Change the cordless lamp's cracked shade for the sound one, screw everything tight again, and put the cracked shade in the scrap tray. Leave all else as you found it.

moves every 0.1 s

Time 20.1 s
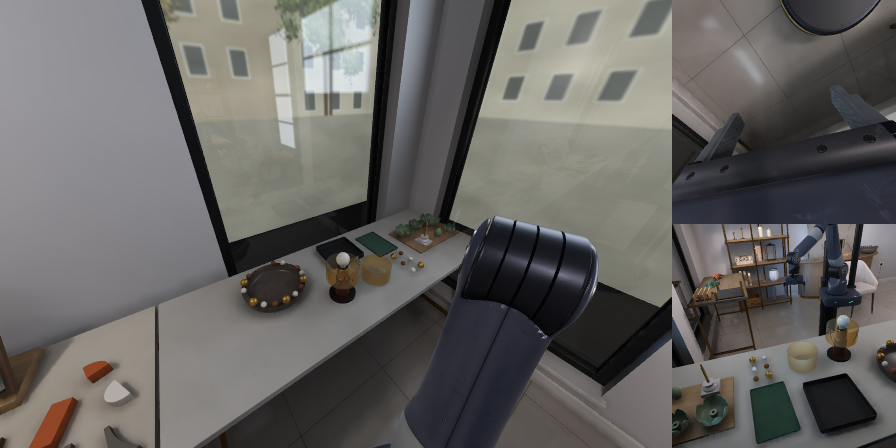C530 R586649351499600500406499466110e545538297

hold
B501498501
B505493503
B510485506
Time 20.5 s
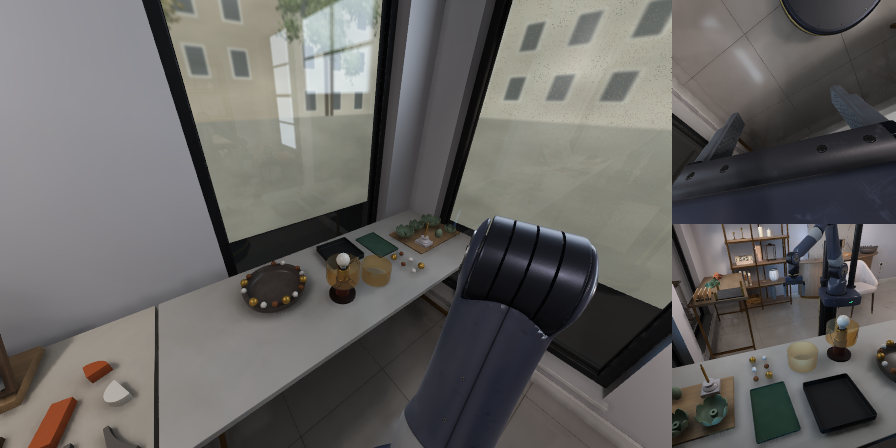C529 R586648351499600500406499466110e545538296

B516477509
B521470513
B524465515
B528459517
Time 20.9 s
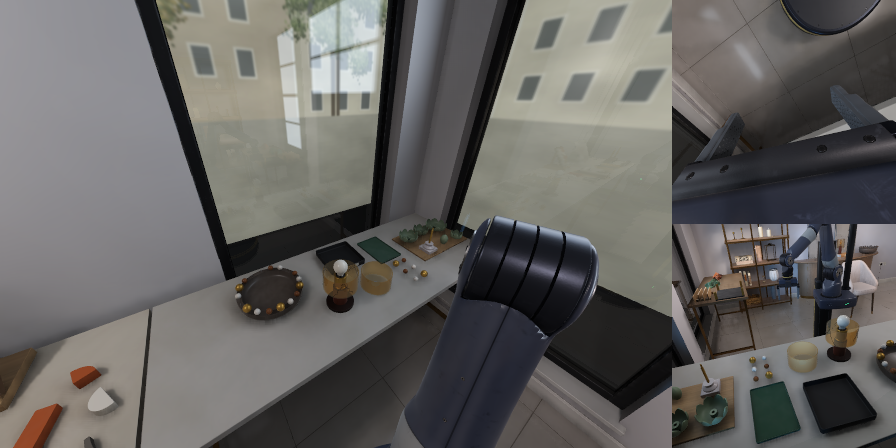C529 R586649351499600500406499466110e544538295

B532454519
B535451521
B538447523
B538446524
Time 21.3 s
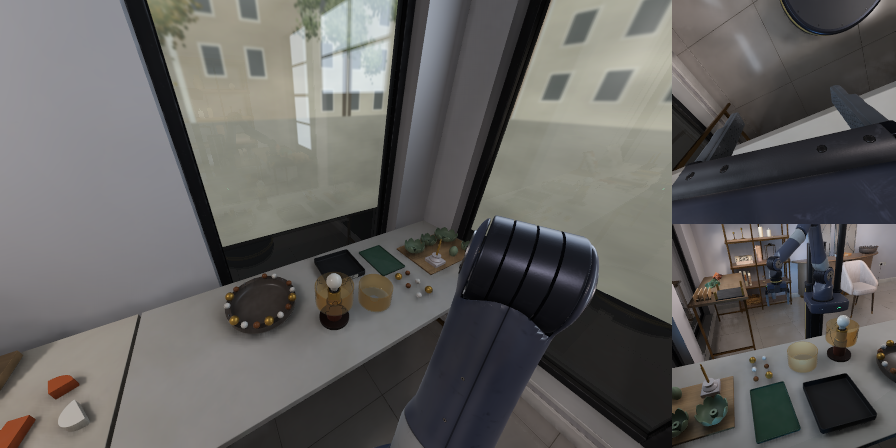C530 R586649351499600500406499466110e543538293

R500500500 B539445524
B540444524
B540444524
B538446523
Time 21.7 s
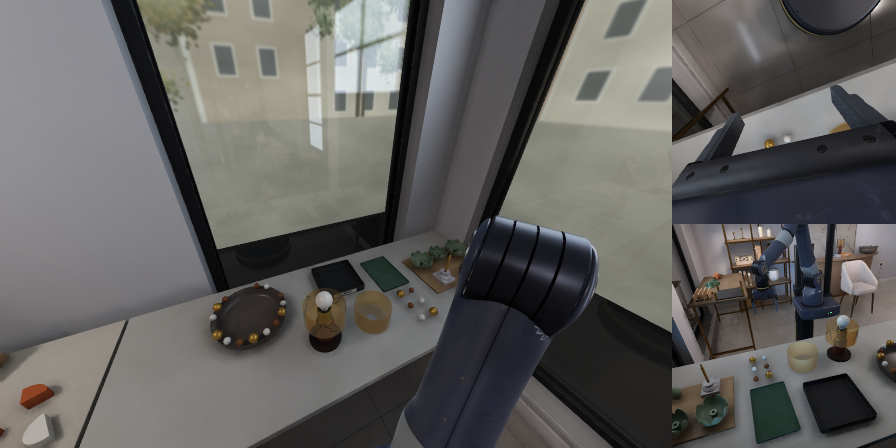C530 R586649351499600500406499466110e543538293

B535450521
B532453520
B530457518
B527462516
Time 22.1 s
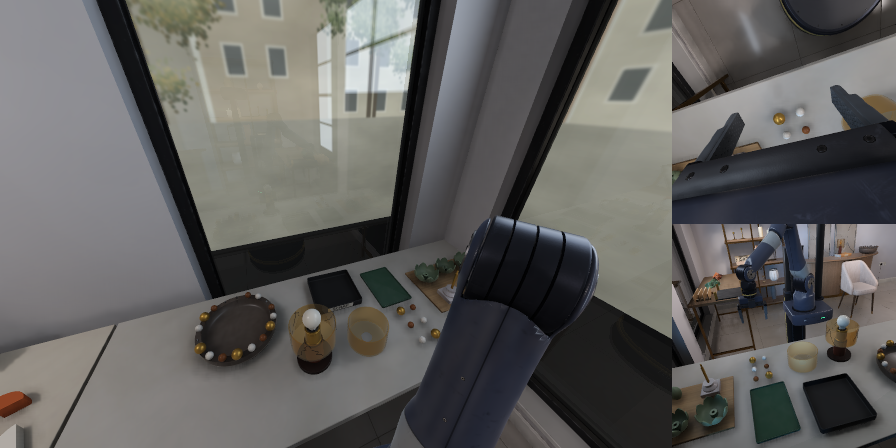C530 R586649351499600500406499466110e544538294

B522469513
B516476511
B512483508
B507490504
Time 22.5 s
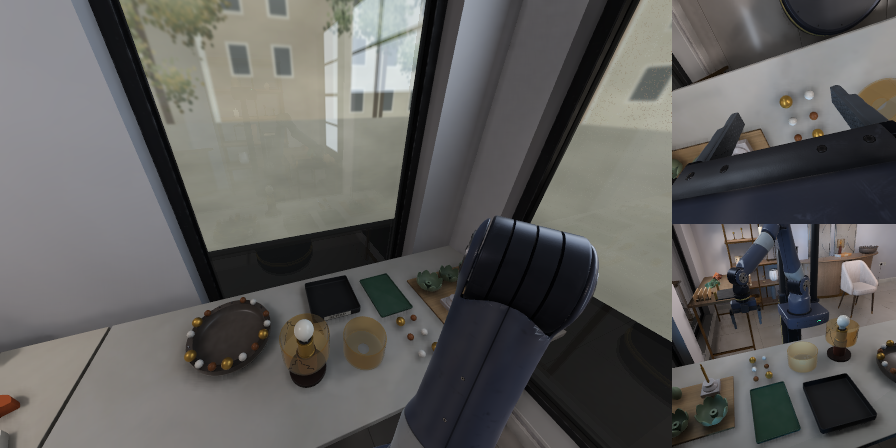C530 R586649351499600500406499466110e545538296

hold
hold
hold
hold
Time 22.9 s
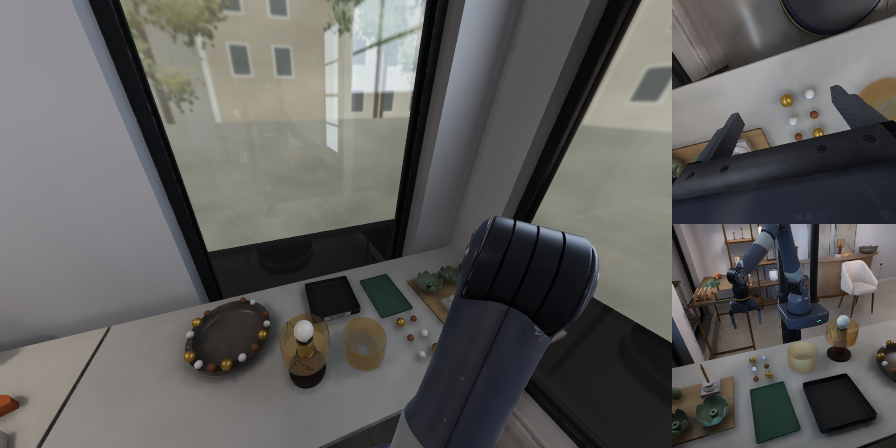C530 R586649351499600500406499466110e545538297

R488498500500513500464
R474496500500527500500
R461494500500531500500
R453493501501531500500
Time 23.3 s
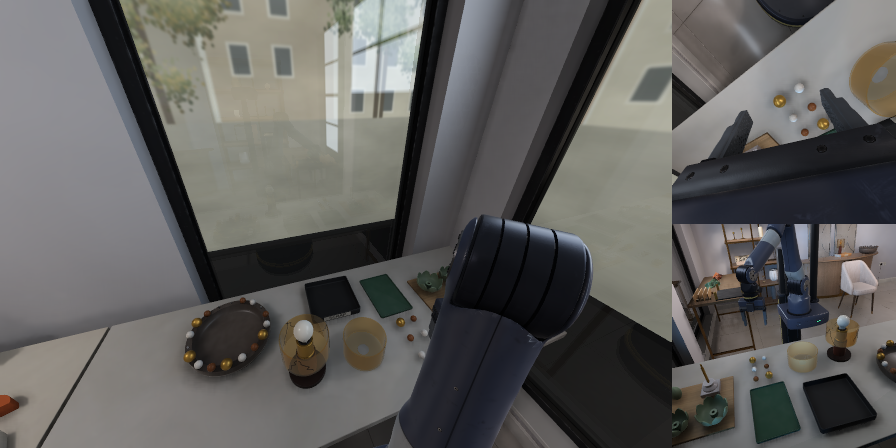C530 R573647351500600500400500503082e540536294

R448492501501531500500
R448492500500531501500
R448492500500532501500
R449492501500531501500
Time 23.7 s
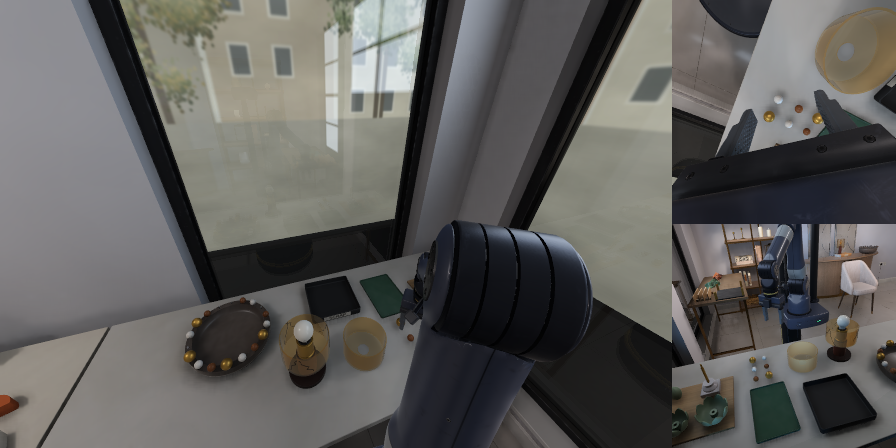C530 R550643351500600500413500549074e530533287

R448492501501532501500
R448492501501532501500
R448491501500532501500
R449492501500531501500
